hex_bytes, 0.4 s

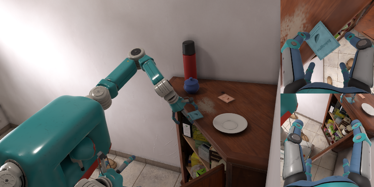R -168 649 593, 27 57 78, 75 38 -54, 126, tips 0 -73 123, 72 0 123, 0 72 123, -72 0 123. L 114 754 1031, 46 88 11, 24 -1 -97, 101, tips 0 58 123, 57 0 123, 0 -57 123, -57 0 123. Camera 1153, -8 50 86, 99 16 0

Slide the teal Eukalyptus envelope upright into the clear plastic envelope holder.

80080080080080080000080080080080080080080080080080080080080680880A800800800320800800800800800800800800800800800800
